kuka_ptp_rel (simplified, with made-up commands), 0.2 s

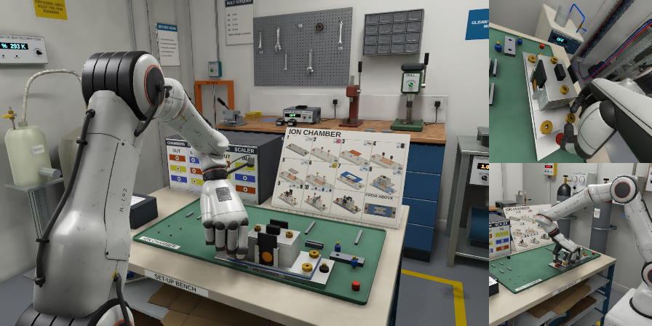R joints -11 25 96 -51 108 119, 535 14 29, 4 5 -100, -73 -68 -6, 15, tips 23 41 155, 24 91 156, 9 63 97, -14 59 86, -31 57 78. Torso joints 439. Base. Camera -169 -343 491, 88 40 -27, 40 -91 -3

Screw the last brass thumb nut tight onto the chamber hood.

GRIP(14.2)
SET_middle({middle_x 0.0, middle_y -1.0, middle_z 4.2})
SET_ring({ring_x 0.0, ring_y -1.3, ring_z 4.9})
SET_little({little_x 0.5, little_y -0.5, little_z 3.9})
